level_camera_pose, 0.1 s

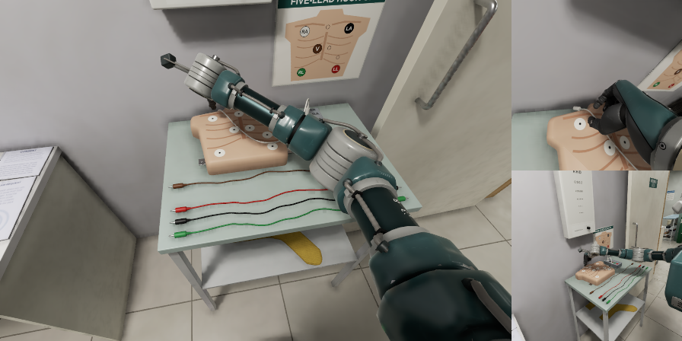R -118 417 615, -21 94 26, 37 -17 91, 9, tips 15 30 124, 15 64 125, 6 43 75, -10 40 66, -21 39 60. Base. Head -10 50. Camera 528, 0 77 64, 100 0 0
R471604404479594526537483591009t500500500i500500500m500500500r500500500l500500500 B500500500 E500500

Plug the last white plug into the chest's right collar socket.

R472605404467590529553493584009i500501500l501500499
